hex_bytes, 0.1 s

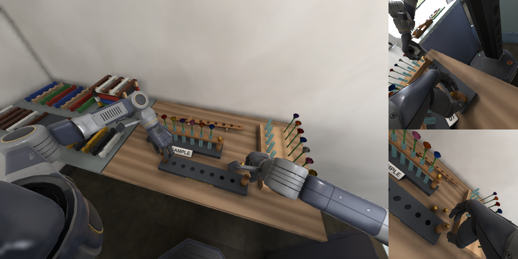R 203 511 262, 0 100 1, 21 -1 98, 32, tips 10 24 123, 24 70 125, 6 70 125, -10 42 58, -22 41 52. L -134 543 370, -1 100 0, -78 0 63, 31, tips 23 -24 124, 24 -71 125, 5 -69 125, -10 -42 58, -21 -40 52. Base. Camera 632, 0 73 68, 100 0 0

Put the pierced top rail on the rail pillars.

75F7D476280B7FE81B99B80C8028068008008008008008008007F78198027FD8127FD8017F680C8065A39A58008008008008008008008008008008078187FB7FD810800800800
